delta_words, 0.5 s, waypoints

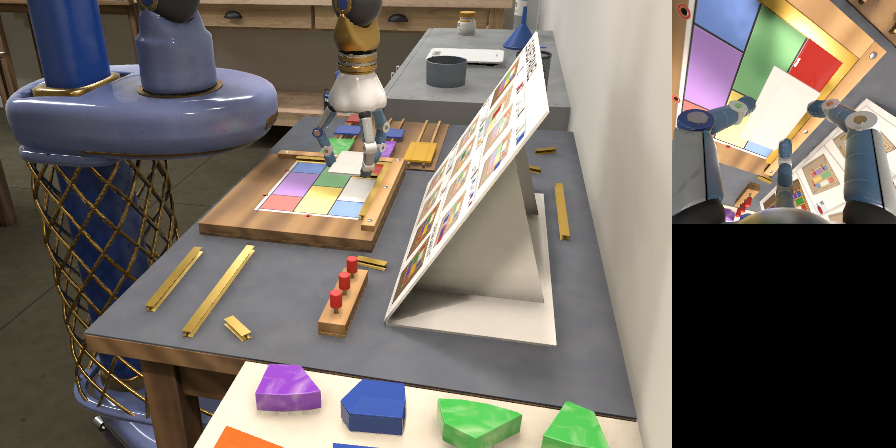R 28 375 979, 0 100 0, 97 0 -25, 63, tips 0 -44 146, 31 20 146, -31 20 146. Base. Camera 435, -1 45 89, 100 2 0

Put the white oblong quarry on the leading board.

R left 13 down 4 near 24 tipaway 0 close 15t500510498i496493499m504493499
